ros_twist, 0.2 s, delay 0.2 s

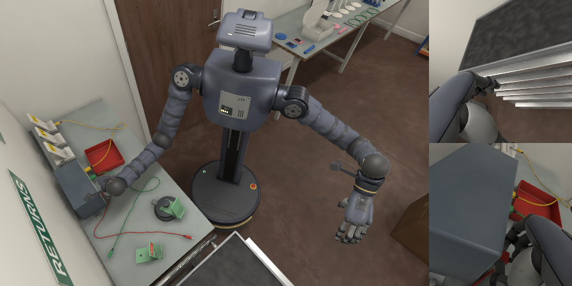R 502 -476 41, 15 -18 -97, -60 -80 6, 6, tips 16 32 107, 18 60 109, 7 46 63, -10 43 56, -22 42 51. L 431 458 322, 0 0 -100, -100 0 0, 96, tips 15 12 123, 21 -106 124, 4 -106 125, -13 -107 122, -28 -104 102. Base. Camera 839 125 1107, -59 -16 -79, -31 95 4

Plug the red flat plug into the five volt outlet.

right_twist: {linear: {x: 0.008, y: -0.007, z: 0.004}, angular: {x: 0.11, y: -0.07, z: 0.04}}
right_gripper: {position: 0.000}
right_thumb: {thumb_x: 0.000, thumb_y: 0.000, thumb_z: 0.000}
right_index: {index_x: 0.000, index_y: 0.000, index_z: 0.000}
right_middle: {middle_x: 0.000, middle_y: 0.000, middle_z: 0.000}
right_ring: {ring_x: 0.000, ring_y: 0.000, ring_z: 0.000}
right_little: {little_x: 0.000, little_y: 0.000, little_z: 0.000}
left_twist: {linear: {x: 0.000, y: 0.000, z: 0.000}, angular: {x: 0.00, y: 0.00, z: 0.00}}
left_gripper: {position: 0.096}
left_thumb: {thumb_x: 0.000, thumb_y: 0.000, thumb_z: 0.000}
left_index: {index_x: 0.000, index_y: 0.000, index_z: 0.000}
left_middle: {middle_x: 0.000, middle_y: 0.000, middle_z: 0.000}
left_ring: {ring_x: 0.000, ring_y: 0.000, ring_z: 0.000}
left_little: {little_x: 0.000, little_y: 0.000, little_z: 0.000}
cmd_vel: {linear: {x: 0.000, y: 0.000}, angular: {z: 0.00}}
